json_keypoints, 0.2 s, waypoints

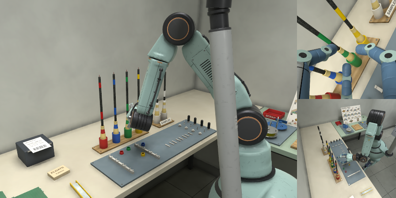R 460 41 143, 75 -57 -33, -47 -11 -88, 38, tips 0 -27 147, 23 14 147, -23 14 147. Base. Camera -342 762 603, 67 -67 -33, -71 -71 1
{"arm": {"points": [370.0, 109.4, 182.9, 473.9, 44.3, 168.6, 446.8, 38.0, 117.8], "thumb": [0.0, -27.2, 146.9], "index": [23.0, 13.6, 146.5], "middle": [-23.0, 13.9, 146.7]}, "base": [0.0, 0.0, 0.000]}

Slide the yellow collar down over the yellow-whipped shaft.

{"arm": {"points": [368.5, 113.4, 187.5, 463.0, 37.8, 163.4, 440.9, 48.9, 111.2], "thumb": [0.0, -27.1, 146.5], "index": [21.7, 13.4, 146.1], "middle": [-23.2, 13.8, 146.7]}, "base": [-0.2, -0.1, 0.000]}
